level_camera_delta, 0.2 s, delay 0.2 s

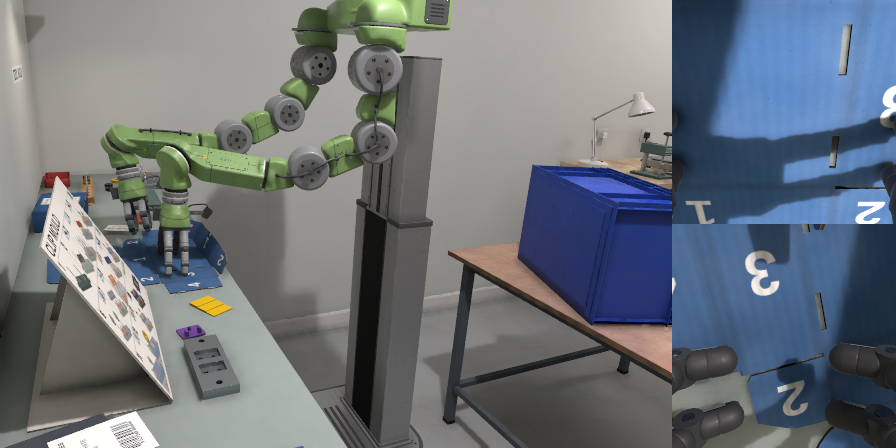R -509 478 1393, 24 96 -14, 27 -20 -94, 48, tips 18 -32 131, 18 32 131, -18 32 131, -18 -32 131. L -379 489 1224, -8 100 -3, 41 0 -91, 126, tips 19 74 146, 18 -73 147, -18 -74 147, -18 74 147. Base. Camera 505, 2 29 96, 100 -5 0

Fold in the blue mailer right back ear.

R498515498500500501499i500500500m500500500r500500500 L503513500499499500491t501492503i500511504m500500500 B500500500
